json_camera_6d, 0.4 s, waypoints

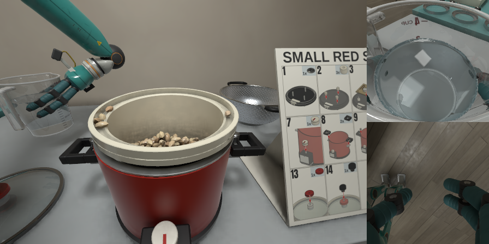R 501 31 -136, 3 89 45, 75 28 -60, 40, tips 0 -29 146, 12 28 147, -12 28 146. L -385 -53 381, -68 66 -31, -65 -37 66, 102, tips 0 60 146, 12 -59 147, -12 -59 147. Base. Head 46 29. Camera 272, 0 -88 -48
{"right": {"position": [0.501, 0.031, -0.136], "rotation": [0.666, -0.351, 0.659, 0.746, 0.282, -0.603], "gripper": 0.040, "thumb": [0.000, -0.029, 0.146], "index": [0.012, 0.028, 0.147], "middle": [-0.012, 0.028, 0.146]}, "left": {"position": [-0.385, -0.053, 0.381], "rotation": [-0.324, -0.654, -0.683, -0.654, -0.367, 0.662], "gripper": 0.102, "thumb": [0.000, 0.060, 0.146], "index": [0.012, -0.059, 0.147], "middle": [-0.012, -0.059, 0.147]}, "base": [0.000, 0.000, 0.000], "head": [0.800, 0.505]}

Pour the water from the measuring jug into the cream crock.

{"right": {"position": [0.501, 0.032, -0.136], "rotation": [0.666, -0.351, 0.659, 0.746, 0.282, -0.603], "gripper": 0.040, "thumb": [0.000, -0.029, 0.146], "index": [0.012, 0.028, 0.147], "middle": [-0.012, 0.028, 0.147]}, "left": {"position": [-0.362, -0.048, 0.329], "rotation": [-0.226, -0.617, -0.754, -0.850, -0.253, 0.462], "gripper": 0.087, "thumb": [0.000, 0.027, 0.146], "index": [0.012, -0.030, 0.147], "middle": [-0.012, -0.029, 0.146]}, "base": [0.000, 0.000, 0.000], "head": [0.800, 0.505]}
